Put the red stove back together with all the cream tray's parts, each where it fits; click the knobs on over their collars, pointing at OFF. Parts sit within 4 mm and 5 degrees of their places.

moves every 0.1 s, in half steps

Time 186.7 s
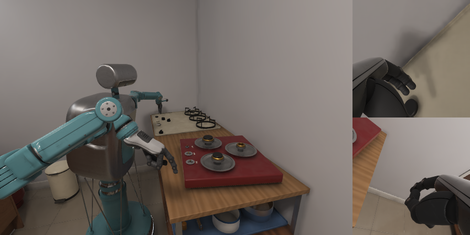C516 R475574360500600500597500477000t532578595i529610621m505540564e391557339 L444614689500600500519500402056t515489624i521418626m504418625e403555609

B465520501
B471517501
B485509500
hold
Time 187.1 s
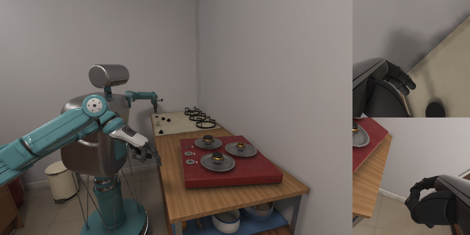C516 R464573367501600500597499477000t532578595i529610621m505540564e380557347 L433614697500600500520500402056t515489624i521418626m504418625e391554617

hold
hold
hold
hold
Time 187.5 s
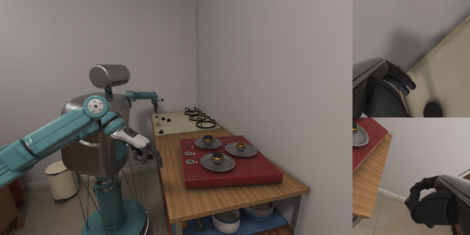C516 R465574367500600500597500478000t532578595i529610621m505540564e380557346 L434614696500600500519500402056t515489624i521418626m504418625e392555616

hold
L499520499t500495500i500504500m500504500
L496542498t500496500i500502500m500501500
L499548499t501491500i500505500m500502500
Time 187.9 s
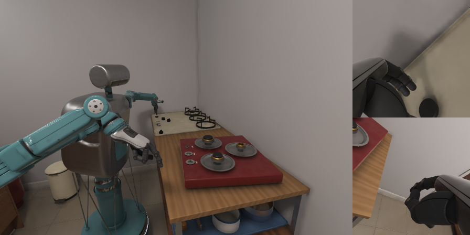C516 R465574367500600500597500478000t532578595i529610621m505540564e380557346 L434619696500600500519500402050t515486625i521420626m504420625e392555616

L499542499t500499500i500501500
L499536499t500495500i500504500m500503500
L500528500500498500500t500501500i500501500
L500516500
